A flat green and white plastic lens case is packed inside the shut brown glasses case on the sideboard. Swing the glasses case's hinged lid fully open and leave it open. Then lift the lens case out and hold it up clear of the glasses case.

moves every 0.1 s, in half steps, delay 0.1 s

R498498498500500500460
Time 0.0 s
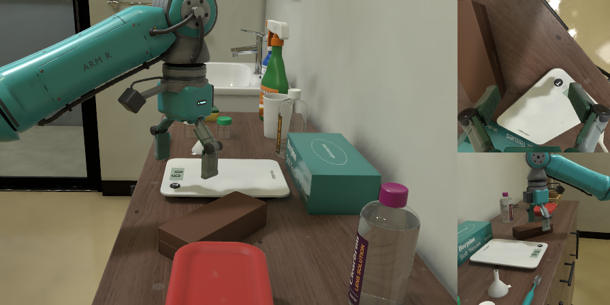C519 R483560409500600500426500568096

R497496496500510498460
R497496494501524494460
R497496490500540490460
R498496486500552486464
R498494486502558484500
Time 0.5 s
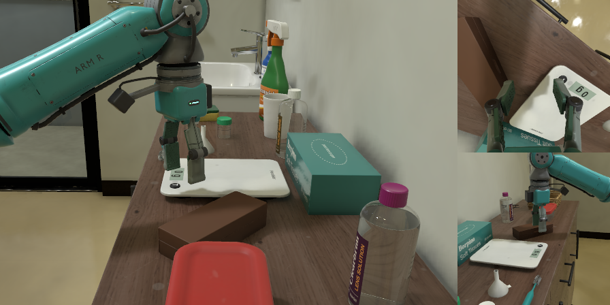C519 R483560408505600499444504582047

R496496486502560484500
R496496484500560486500
R496496484500560486500
R498494484502560484500
R498494484502558484500
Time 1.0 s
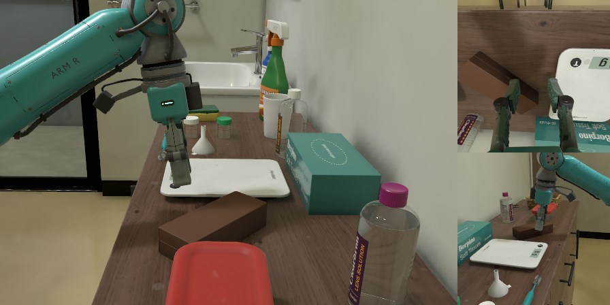C519 R482559404518598493498507600042

R496496484500558486500
R496494484500560486500
R496494486500556486500
R496496488500548488500
R497496490500536490500
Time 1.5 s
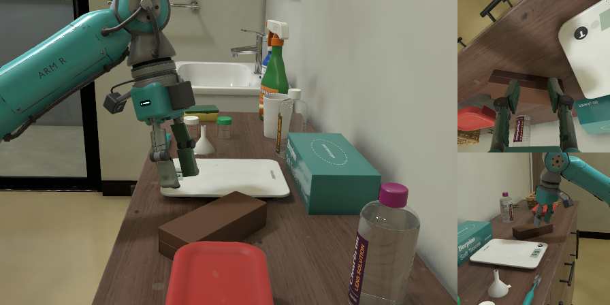C519 R482558400525595482550503586042

R497496492501526492500
R497496494499516496500
R497498496500508498500
hold
hold
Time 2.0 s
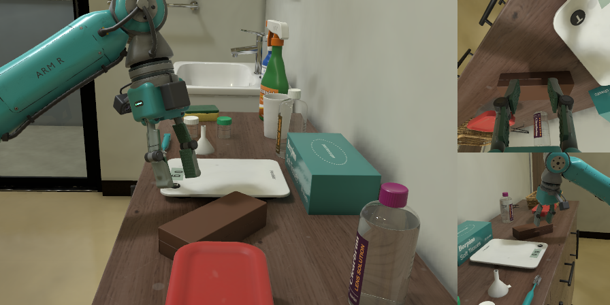C519 R481558399526594478565500576042

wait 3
R498494498
hold
hold
R500500498
R505514495
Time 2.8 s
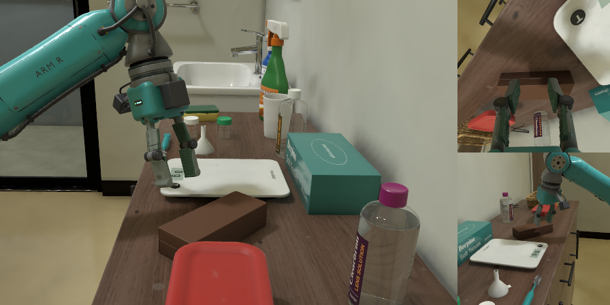C519 R481558399526594478565500576042

R511528490
R516538487500498500500
R516540485
R514534488
R511524490500500500500
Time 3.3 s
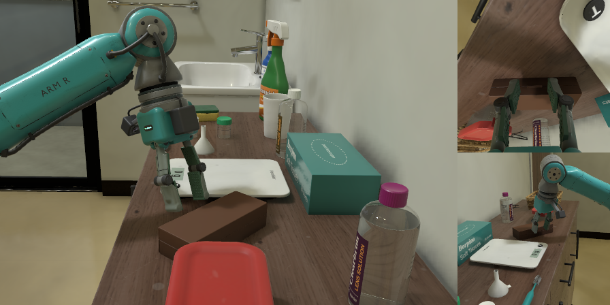C519 R485567396526594478565500576042

R507514493
R503508495
hold
hold
R498496498500500500485
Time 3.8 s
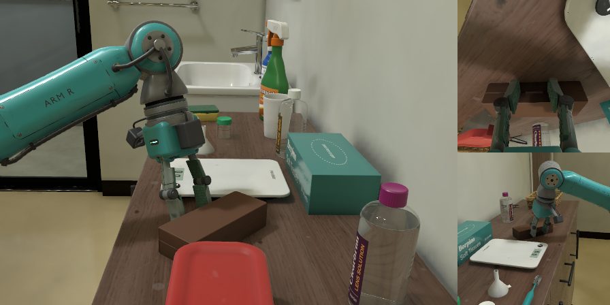C519 R487571395526594478565500576042

hold
hold
hold
hold
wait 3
R502490500
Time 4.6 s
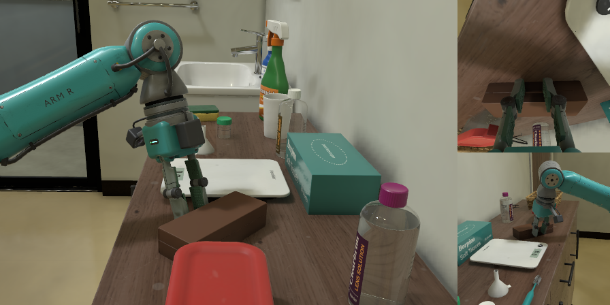C519 R487571395526594477565501576028

R504480499
R508472499500500500497
R510470497500500500509
R513470494
R517468493
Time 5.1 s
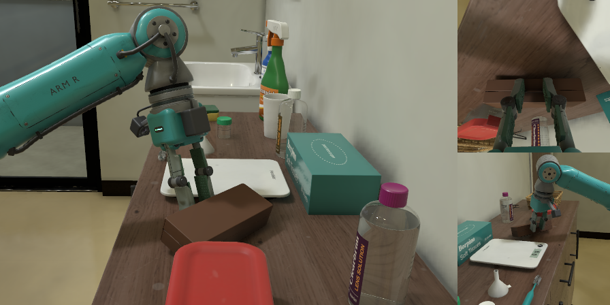C519 R489565394526594478565501576028

R521470491
R523474489
R522478485
R520484483
R520488483
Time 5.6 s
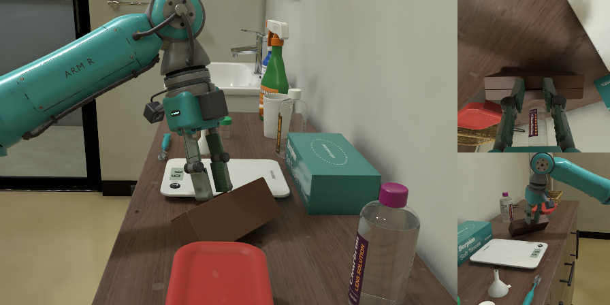C519 R495559391525594477565501576028

R520492483
R516496483
R512500486500500498537
R507500491
hold
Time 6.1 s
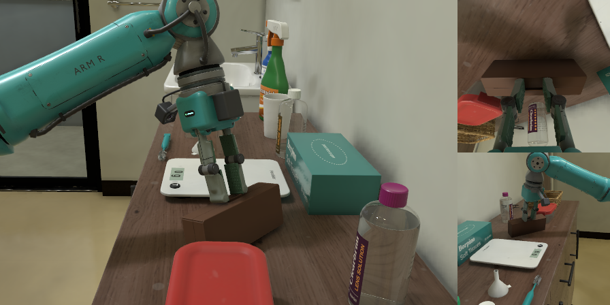C519 R500558387526594477565501576027

hold
R498500500
hold
hold
hold
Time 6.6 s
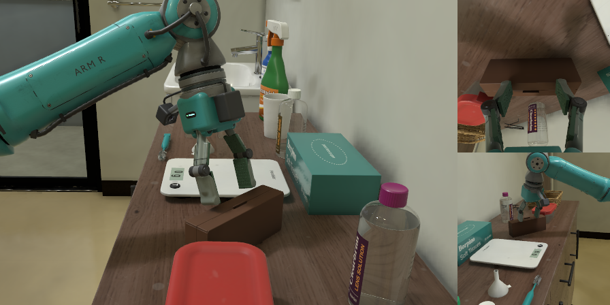C519 R500559387526594477565501576064

hold
hold
R506494487495490493500
R516492475489480483500
R518494475489480481500
R515498478489482483500
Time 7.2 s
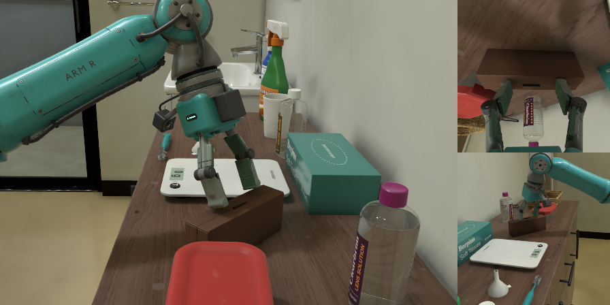C519 R502558384535590476557500582064

R508506487492488489500
R503516495
R500520498
R498526498500498500500
R498528498500488500500
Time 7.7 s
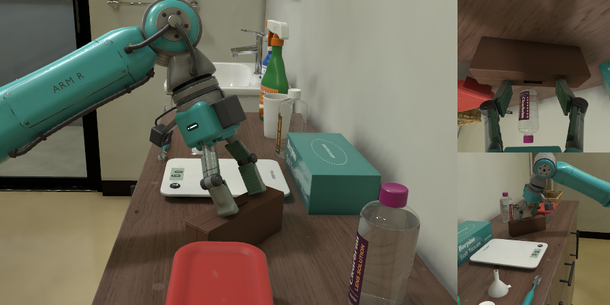C519 R504559382543587474551500586066

R498526500500478500500
R498528500500470502500
R498528500502466502496
R498526500502464502500
R498526500500464502500
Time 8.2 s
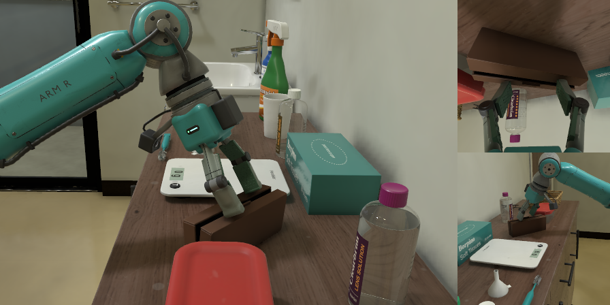C519 R505559382548586484532499595068

R498524500500464502500
R498524500501464504500
R498522500501464504500
R498520500500464502500
R496518501500464502500
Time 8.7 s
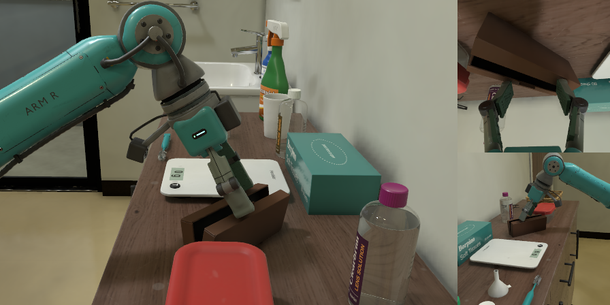C519 R505559383550586500500500600066

R496518501500466502500
R496516501500466502500
R496516501500464502500
R498516500498464502500
R496510501498468502500
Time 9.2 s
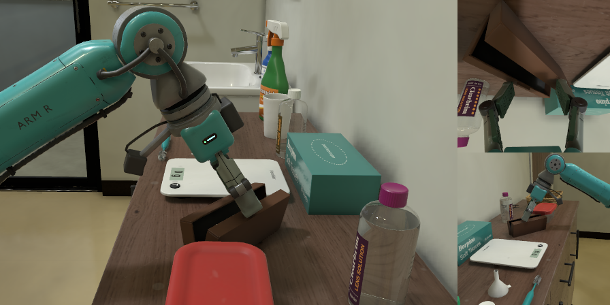C519 R505559383548586516469499595066

R496488499500480502500
R498466498498490502500
R496462499494486503500
R493478497489476506460
R491490495487470508460
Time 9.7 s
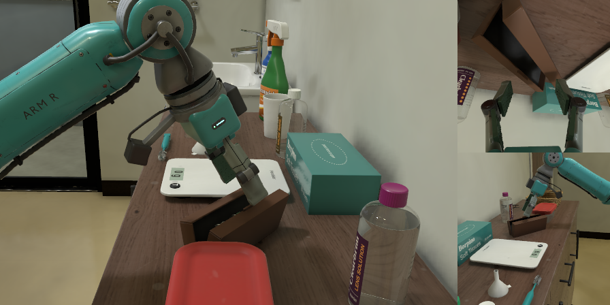C519 R504554383542588522453501588064

R491490495485470508460
R491490495485472508500
R491492495487472508460
R493492495489474508460
R495492495489480506472
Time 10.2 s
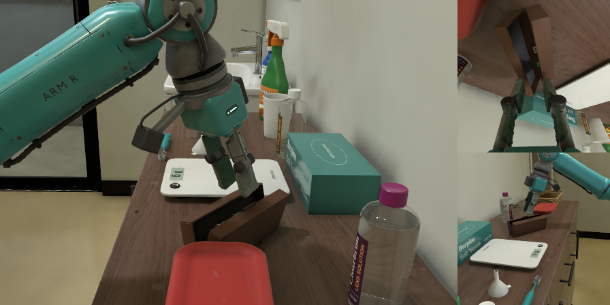C519 R502553382530593520430507571017

R495496497494490503500
R496496499498496502500
R498496498
hold
R500500500
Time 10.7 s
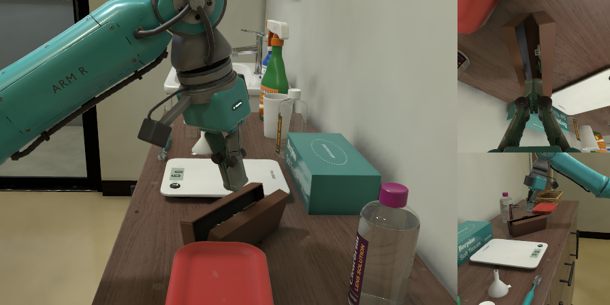C519 R502552382526595518425508565000

R502516500500494498500
R502532498500488498500
R501538496
R500534498500496498518
R494518503
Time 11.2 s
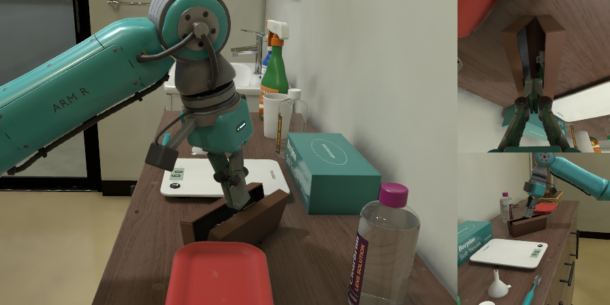C519 R503559381526595519421509561000

R489502506497500496529
R485494508490500489500
R483494511485500482538
R484498513485500480500
R485500510485500478524
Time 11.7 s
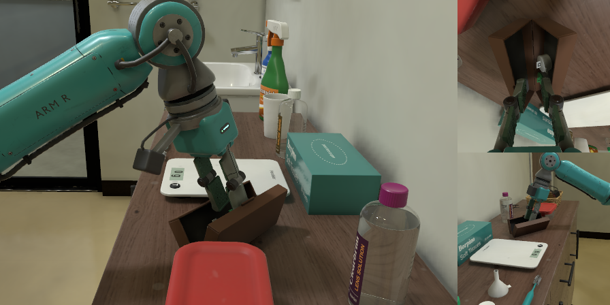C519 R500561383535593512422521559032

R485502510485500478500
R487504510485502478509
R487506508485502480500
R487506508485500482507
R489506508485500482500
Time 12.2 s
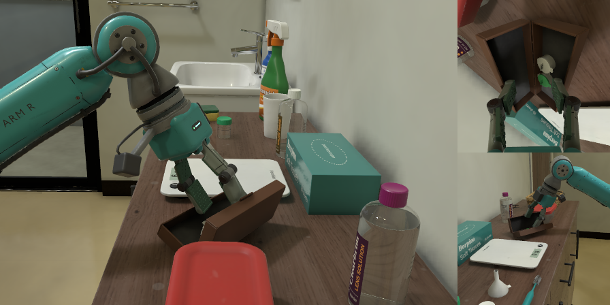C519 R496562386552585499429544555056

R491508505485500482505
R492508503487500484500
R493508505490500485504
R495506505490500485500
R494506503490500487500
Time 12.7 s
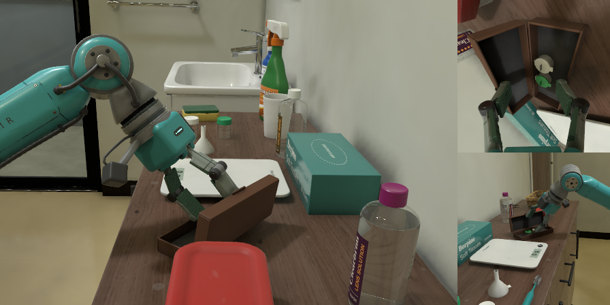C519 R495565388564576490437560549068

hold
hold
hold
R498500498500500500486
hold
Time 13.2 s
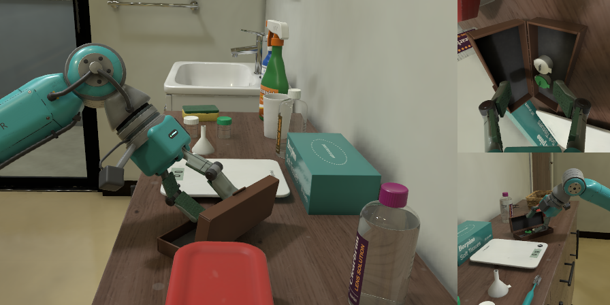C519 R494566388567573487439564547068

hold
hold
hold
hold
hold
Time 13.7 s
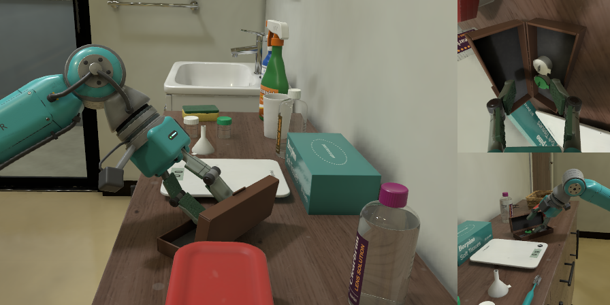C519 R494566388567573487439564547055

hold
R492486503504508501500
R487476508510520502500
R489476508519536503500
R493482505525550506500
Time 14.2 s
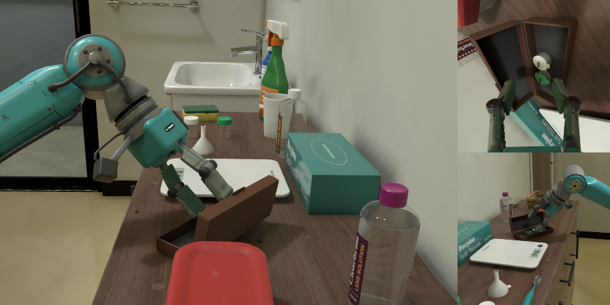C519 R493563389565574484444561556055

R494486501527558508500
R496488499528558510500
R500492498530556510500
R500492498529558508500
R500494498527558508500
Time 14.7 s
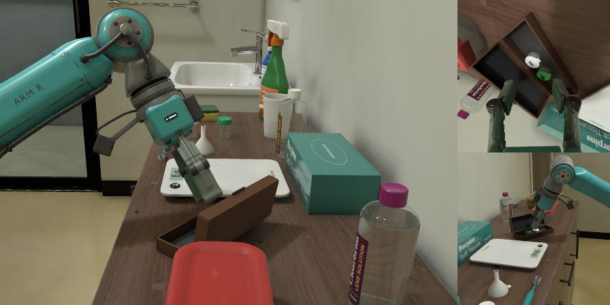C519 R492561389548584475481538591055

R500494498530556510524
R501494496530556510500
R502494498529558508500
R502496498527558508500
R502496498527554508500
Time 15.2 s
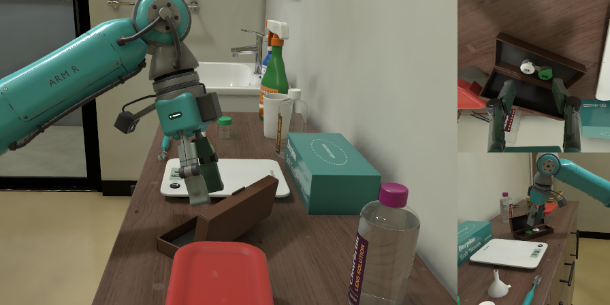C519 R493560389528594479531512594060

R502496498525546506500
R500496498519536505500
R500498498510520502500
R500498498504506501500
hold
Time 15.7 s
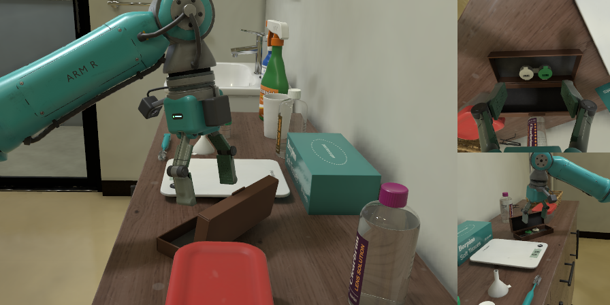C519 R493560389517598487560500580079

R498496500
hold
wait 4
R498502500495500493500
R498508502487500484500
R498512502482500476500
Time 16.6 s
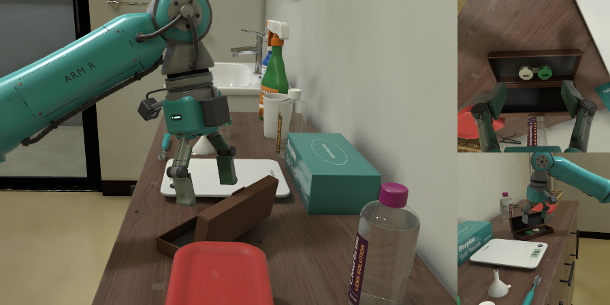C519 R493561389520597485559500580079

R498516500482502474500
R498518500480502473500
R500518500480500473500
R502522500480500473500
R504526497480500475500
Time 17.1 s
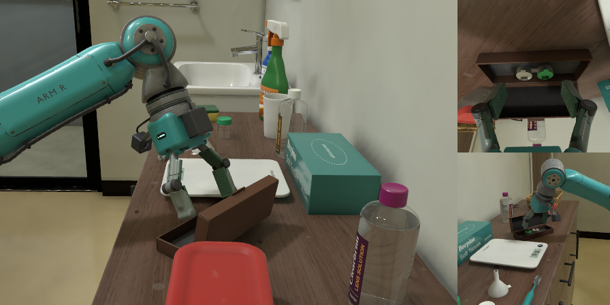C519 R494566389542585468560500580079

R505528495485500480500
R507524495490500485500
R507518493495500491500
R505510495497500496485
R501504496
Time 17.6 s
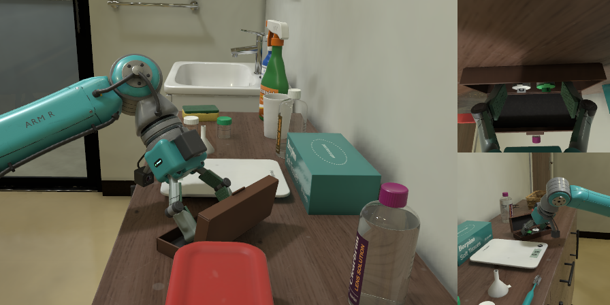C519 R496573388553574460560500580079

hold
hold
hold
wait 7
R496482501
R494468501496494503500
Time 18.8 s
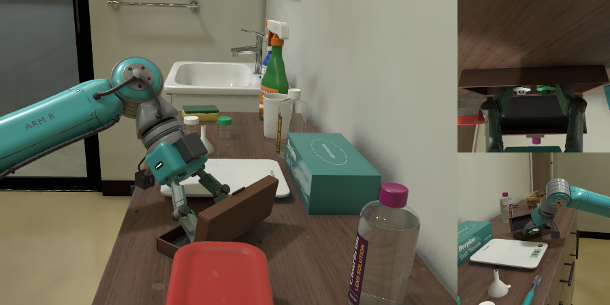C519 R496573388553574460560500580065

R492454503474468514500
R492448503452440530500
R492452503441428537500
R492462503439426538500
R492472503437426538500
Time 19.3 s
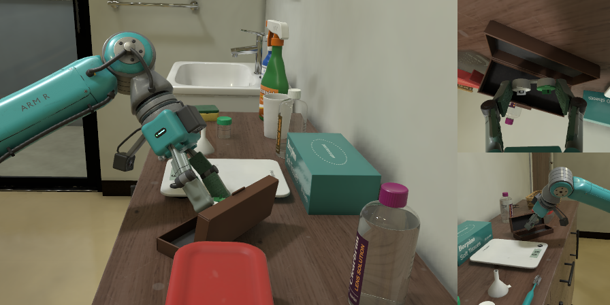C519 R494562389555572458524534591065

R492480501437428540500
R494488501435430540500
R498496498435430540500
R502500498435430540500
R501502496433430540500
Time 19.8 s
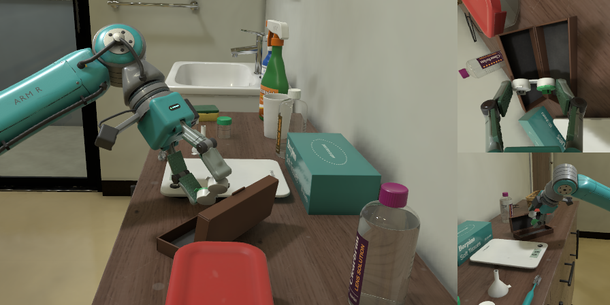C519 R493558390559567455451574546065

R501508496432432543500
R502512498432434543500
R504516497432436543500
R505524495432436543500
R505536495432436543500
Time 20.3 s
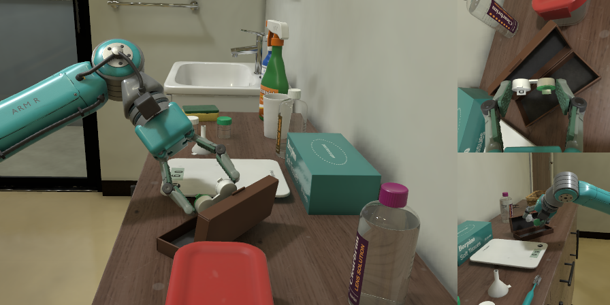C519 R494561389562562453422548460065

R503542495436442542500
R503538495459464526500
R502528498
R496518501498498500500
R492508503
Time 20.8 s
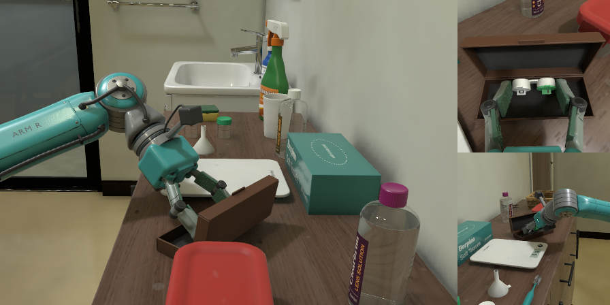C519 R496572388565559451440500420065

R491504505
R489502506502500500515
R492500503
hold
hold
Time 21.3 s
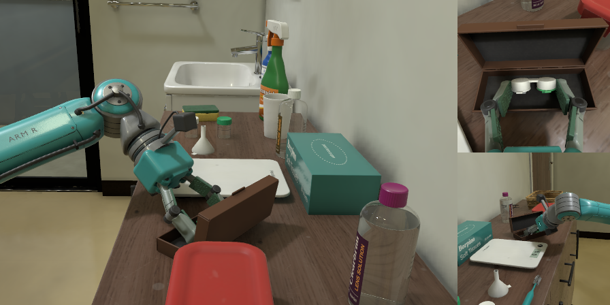C519 R494574390565559452440500420065

hold
hold
hold
R498486500
R496476501
R496480501
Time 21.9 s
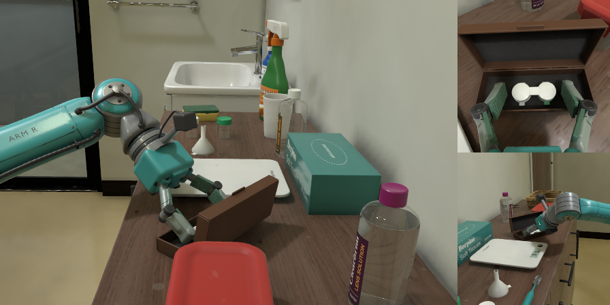C519 R494573390565559452440500420080

hold
hold
R500498498505500509500
R502498498513500518500
R503498495518500524500
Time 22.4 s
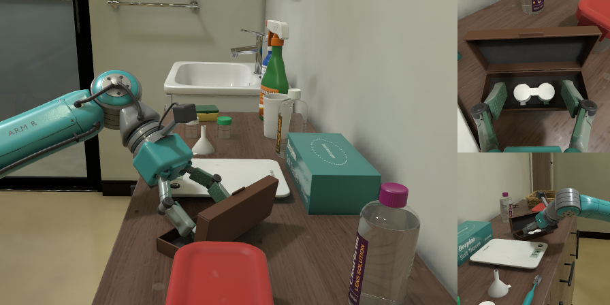C519 R493571390563561453440500420080

R501500496520500527500
R502498498518500524500
R500502498515498518500
R499504496510500513500
R502506498507500509500
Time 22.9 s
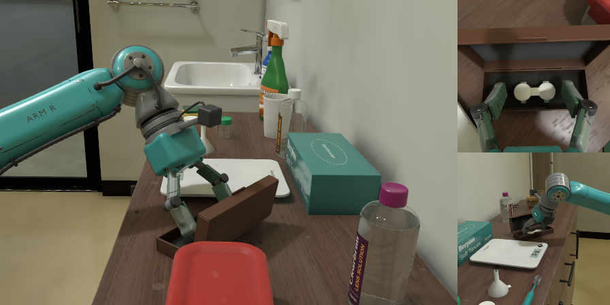C519 R494571389549580464441500419080

hold
hold
R498498498
R498498498500500500477
hold
hold
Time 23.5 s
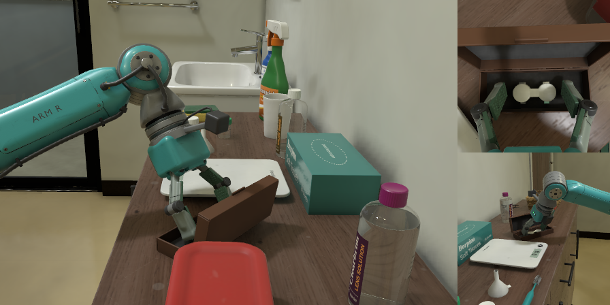C519 R495573389545583467441500419080

hold
hold
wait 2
R498498498500500500492
hold
hold
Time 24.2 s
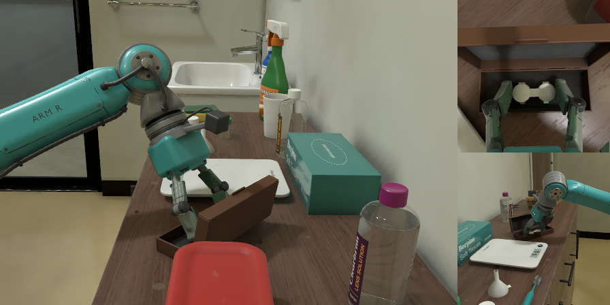C519 R494573389545583466441500419063

hold
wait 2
R498484500
R496468501
R494450503
R491436505
